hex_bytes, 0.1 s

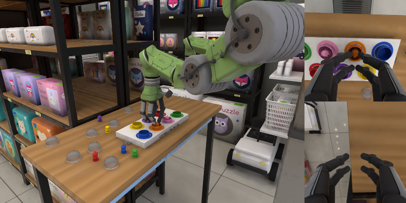R 216 323 1182, 0 100 0, -61 0 -79, 27, tips 18 -22 147, 18 21 147, -18 22 147, -18 -22 147. L -2 349 770, 1 100 -1, -61 0 -79, 13, tips 18 14 147, 18 -15 147, -18 -8 144, -18 8 144. Base. Camera 403, -1 33 94, 100 2 0

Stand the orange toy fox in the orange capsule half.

800800800800800800C86800800800800800800800800800800800800800800806800800800E338008108088007ED8068007F1800800816801800800800
